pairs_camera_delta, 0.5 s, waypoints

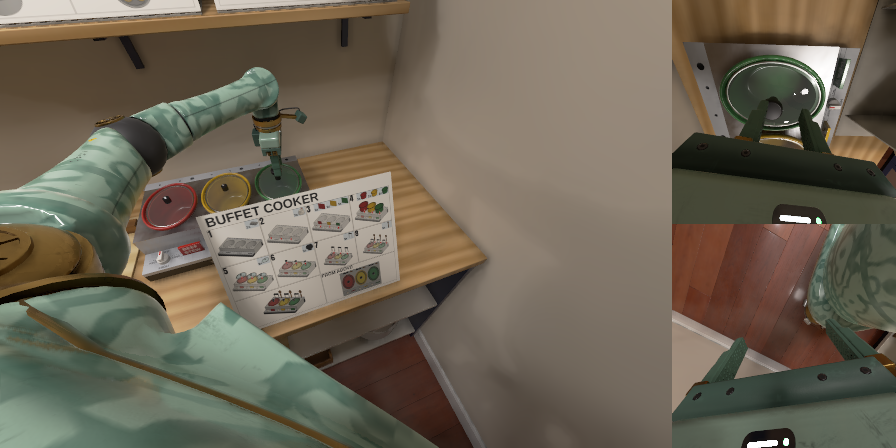R 303 733 564, -13 79 60, -87 -38 32, 110. L -170 -169 701, 0 64 77, 14 76 -63, 44. Base. Head 30 50. Camera 1461, 0 -64 -77

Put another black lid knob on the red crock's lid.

R: position x=+0 y=+0 z=+0 | L: position x=+93 y=+33 z=-151 rotation rx=-1.6 ry=-22.3 rz=-24.7 | base forward=+0 left=+0 turn_left=+0.0
